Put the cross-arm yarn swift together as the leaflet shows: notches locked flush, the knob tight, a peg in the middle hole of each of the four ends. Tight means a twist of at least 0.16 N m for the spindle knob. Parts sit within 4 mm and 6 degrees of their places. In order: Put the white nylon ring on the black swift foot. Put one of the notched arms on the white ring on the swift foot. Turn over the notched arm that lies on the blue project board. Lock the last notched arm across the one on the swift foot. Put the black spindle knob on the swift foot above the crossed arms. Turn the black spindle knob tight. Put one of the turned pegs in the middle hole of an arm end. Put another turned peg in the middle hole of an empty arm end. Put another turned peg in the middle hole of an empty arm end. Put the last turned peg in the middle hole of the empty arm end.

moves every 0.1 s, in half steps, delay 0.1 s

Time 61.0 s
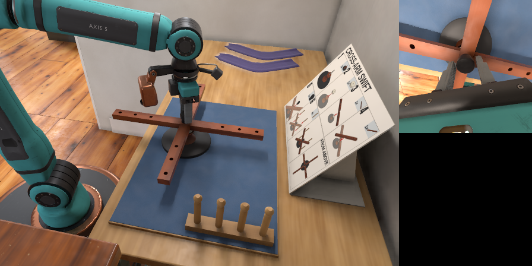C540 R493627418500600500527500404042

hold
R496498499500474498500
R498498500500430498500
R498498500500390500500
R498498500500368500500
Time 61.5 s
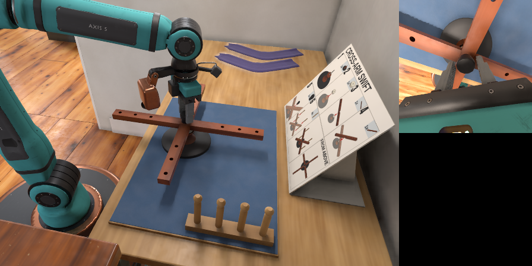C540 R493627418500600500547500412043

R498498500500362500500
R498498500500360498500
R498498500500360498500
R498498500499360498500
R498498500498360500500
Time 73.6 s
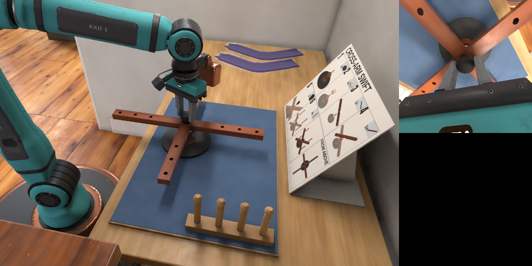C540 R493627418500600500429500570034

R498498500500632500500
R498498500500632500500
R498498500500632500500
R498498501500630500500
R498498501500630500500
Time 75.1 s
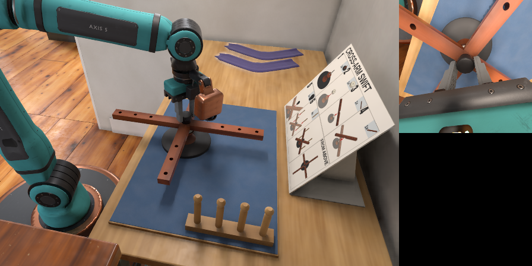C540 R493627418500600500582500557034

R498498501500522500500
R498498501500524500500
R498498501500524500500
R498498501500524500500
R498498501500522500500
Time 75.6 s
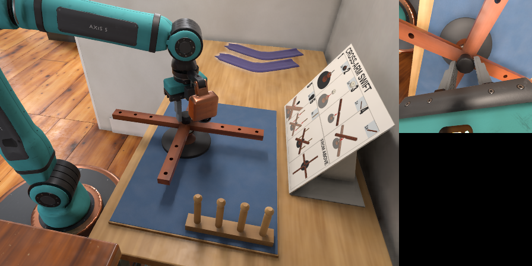C540 R493627418500600500590500544034

R498498501500516500500
hold
R498498500500498500500
hold
hold
hold
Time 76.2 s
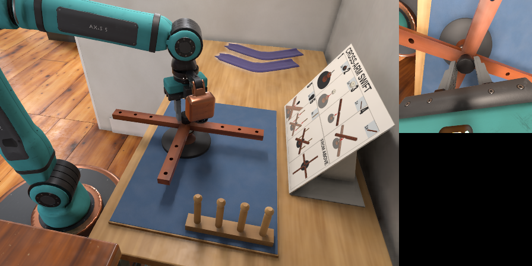C540 R493627418500600500593500538034

hold
R498498500500496500514
R498498500500496500512
hold
hold
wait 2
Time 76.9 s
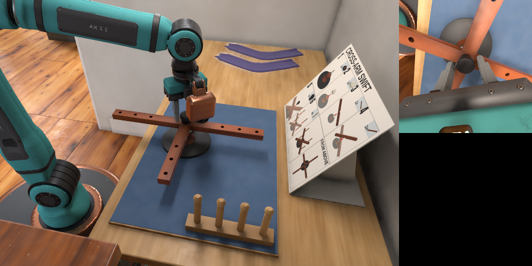C540 R493627418500600500592500539046

R502470492500494500490
R509446480500484500500
R527440449500466500500
R543456418500448500500
R556476394500436500500
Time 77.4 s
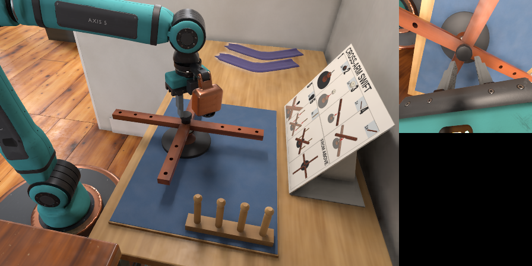C540 R496620413500600500587500550036

R561486385500432500500
R562488381498430500500
R562490381498430500500
R562492381499430498500
R562492381500432498500
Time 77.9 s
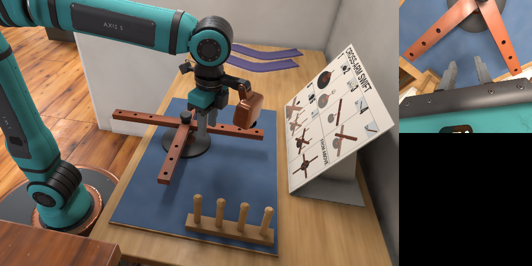C540 R509617389500600500552500585036

R564492382500432500500
R564492382498430500500
R564492382498430500500
R562490381498430500500
R562490381498432500500
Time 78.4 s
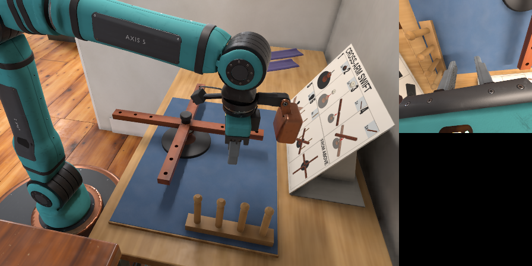C540 R523616365500600500504500600036

R562492381498432500500
R561498383500432500500
R558504388500434500500
R545520416500446500500
R527530449498464500500
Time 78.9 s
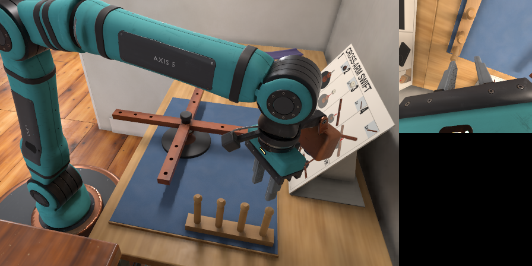C540 R536615340500600501456499590036

R511526478498480500500
hold
hold
hold
hold
hold
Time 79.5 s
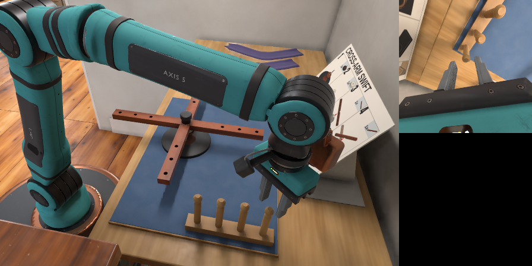C540 R539620335500600500445500583036

hold
R497498503
hold
hold
R499496504
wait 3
R498516501500500498500
R497534503
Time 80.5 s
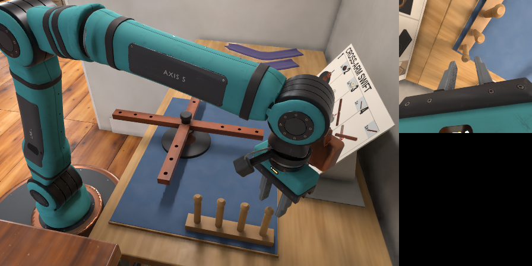C540 R539620336500600500445500584036

R497542503
R497536503
R498522501
hold
hold
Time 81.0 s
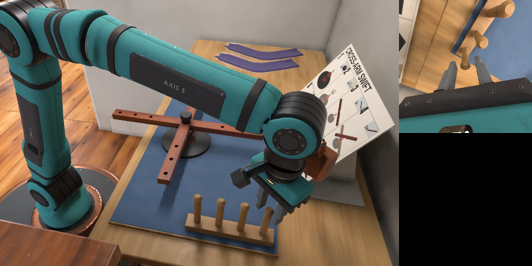C540 R539627336500600500445500584036

R498498501500500500473
hold
hold
hold
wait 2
R499470504
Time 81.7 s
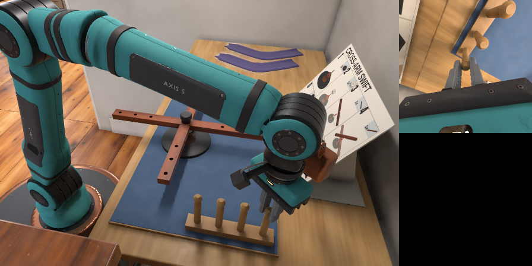C540 R538627336500600500445500584017

R496442507
R487424536
R477424569
R469442604
R462458623
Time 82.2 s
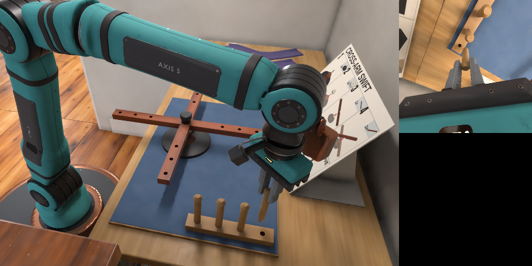C540 R536616342500600500445500584017

R460472632
R457476634
R457478634
R457478634
R459478634
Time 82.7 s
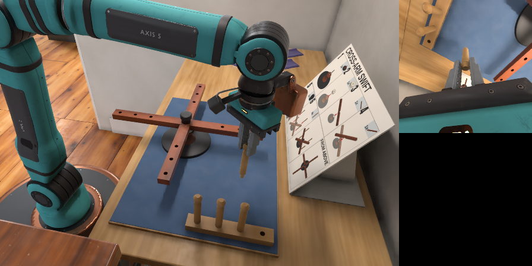C540 R528611369500600500445501584017

R457478634
R457478634
R457480634
R459478634
R459480634
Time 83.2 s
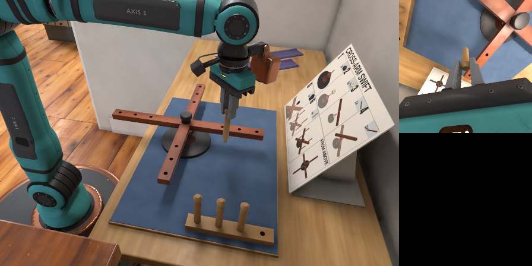C540 R520607397500600499445501584017

R459478634
R457478634
R457478634
R457480634
R459480634
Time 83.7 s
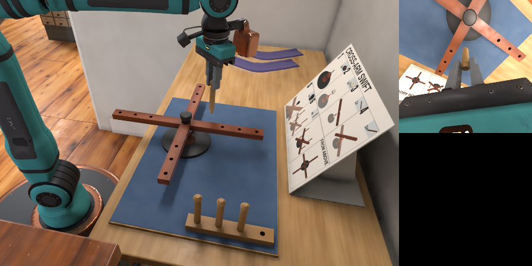C540 R511603425501600499445501584017

R459482634
R460492632
R462506624
R469528593
R482540557
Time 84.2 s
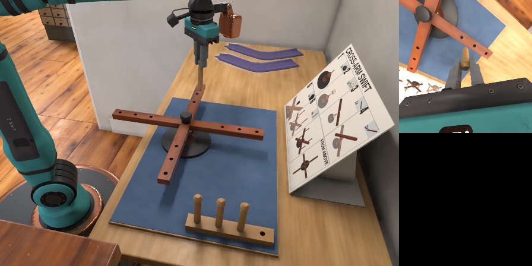C540 R503601453501600499445501584017

R492534525
hold
R498504501
hold
hold
hold
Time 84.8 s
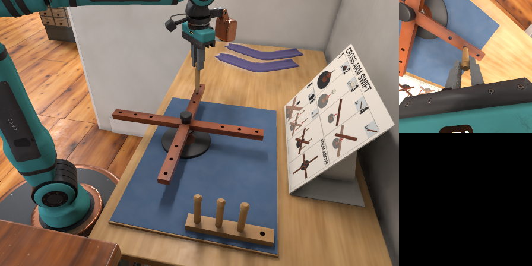C540 R502607458500600500445500584017

hold
R499498498
R497498495
hold
hold
R499498498
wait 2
R498500500
R498504500
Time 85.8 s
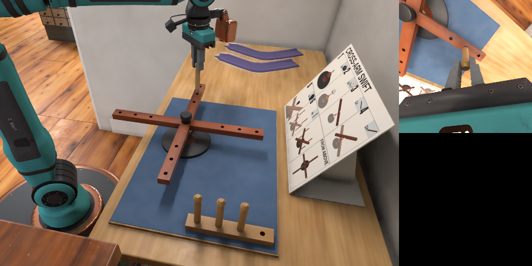C540 R502607457500600500445500584017

R499508498
R499510498
R499510498
R498510500
R498510500
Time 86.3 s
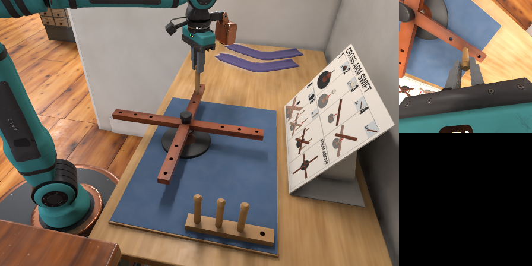C540 R502609457500600500445500584017

R498512500
R498512500
R498512500
R496508499
hold
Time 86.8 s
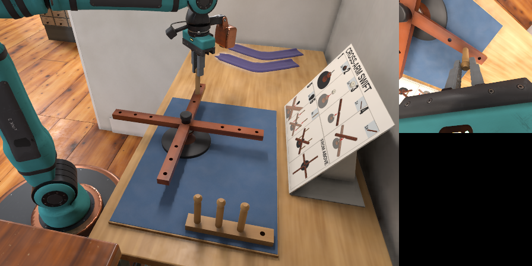C540 R502612457500600500445500584017

hold
hold
R498498500500500500519
hold
hold
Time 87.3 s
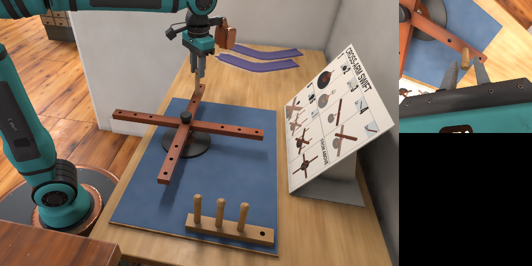C540 R502612457500600500445500584037

hold
R499498498
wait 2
R499466496
R501438486
R508436449
R516458407
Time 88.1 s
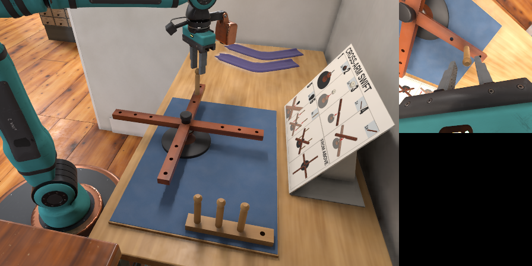C540 R502607456500600500445500584036

R522486376
R525502362
R526510360
R526512360
R526512360
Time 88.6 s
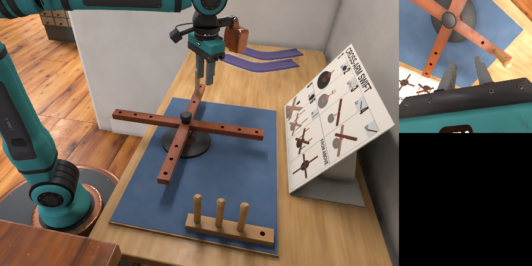C540 R507605433500600501445499584036

R526512358
R526512358
R526512358
R526512360
R526512360
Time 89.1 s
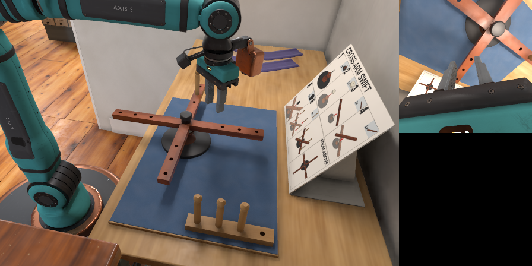C540 R513608401500600501445499584036

R528514361
R528514359
R528512359
R526514360
R526512360
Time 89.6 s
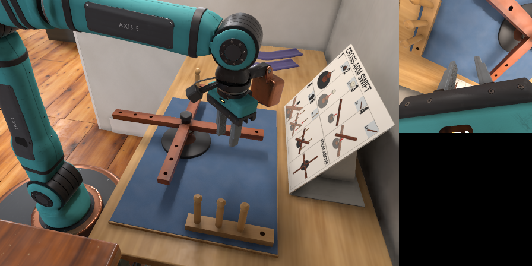C540 R519610372500600501445499584036

R526514360
R528518361
R526524368
R518536399
R511542437
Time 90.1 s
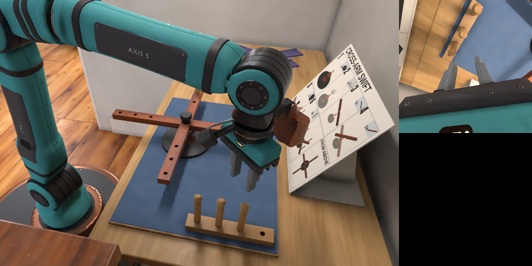C540 R525614346500600501445499584036

R505532472
R500518490
hold
hold
hold
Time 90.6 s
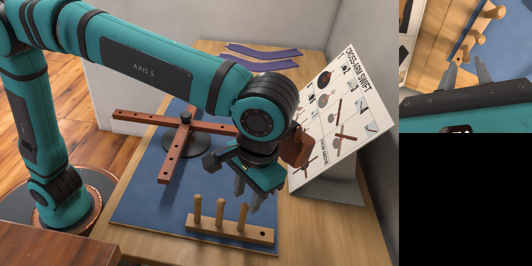C540 R526620338500600500445500584036

hold
hold
R499496504
R499496506
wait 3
R499516504
R499534504
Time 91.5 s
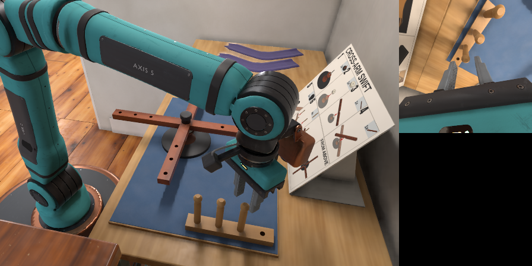C540 R526620338500600500445500584036

R499542504
R500536502
R500520502
hold
hold
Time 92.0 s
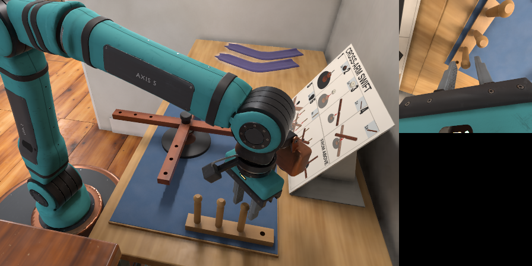C540 R527627338500600500445500584036

R498498501500502500473
R498498501
hold
hold
hold
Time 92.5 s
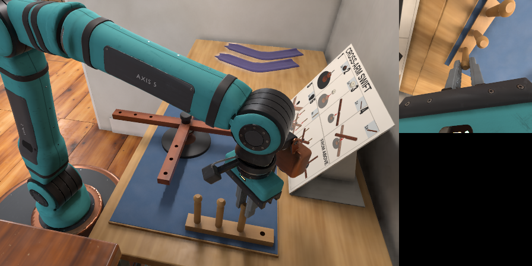C540 R527627338500600500446500584017

hold
R497470503
R498442508
R501422537
R505422573
R509438609
R510452630
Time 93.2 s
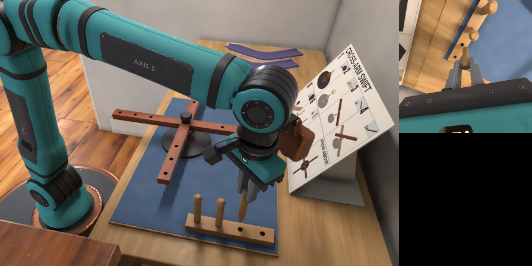C540 R527617343500600500446500584017

R512464639
R511468643
R511472643
R511472643
R511470643
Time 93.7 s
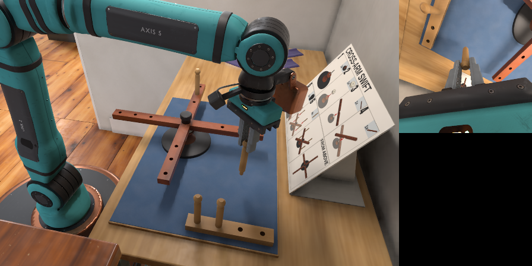C540 R529609371500600500446500584017

R511470641
R511474643
R510482636
R509500609
R504516575
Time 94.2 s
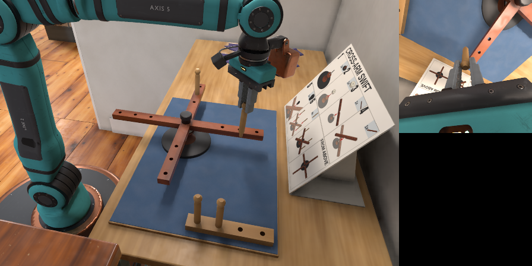C540 R532604400500600499446501584017

R501520539
hold
hold
hold
hold
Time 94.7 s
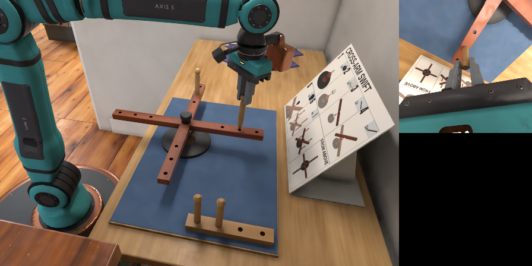C540 R533607410500600500446500584017

hold
R499498498
hold
R499498498
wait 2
R498500500
R498504500
R499508498
R498510500
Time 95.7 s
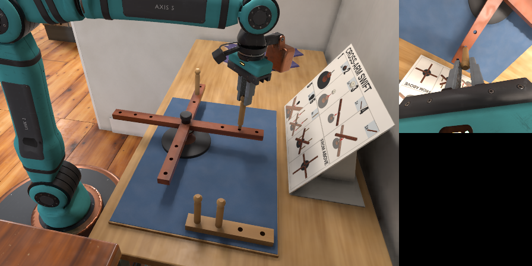C540 R533607410500600500446500584017

R498512500
R498512500
R498512500
R498510500
R498510500
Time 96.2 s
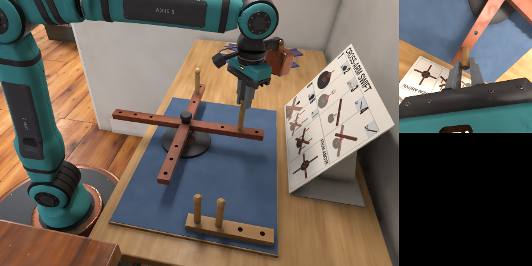C540 R533610409500600500446500584017

R498510500
R498508500
hold
hold
hold
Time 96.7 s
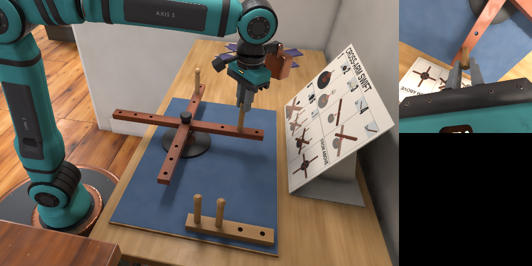C540 R533612409500600500446500584017

R498498501500500500519
hold
hold
R498498500
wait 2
R497468495
